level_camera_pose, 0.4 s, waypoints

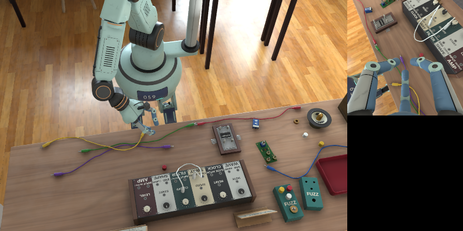R -73 1031 706, 64 76 -14, -61 39 -69, 26, tips 0 -21 146, 18 11 147, -18 11 147. Base. Camera 1199, 1 80 60, 100 -1 0
R482758426564576486439539431026t500500500i500500500m500500500 B500500500

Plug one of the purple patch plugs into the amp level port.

R481763428566575498429562467026
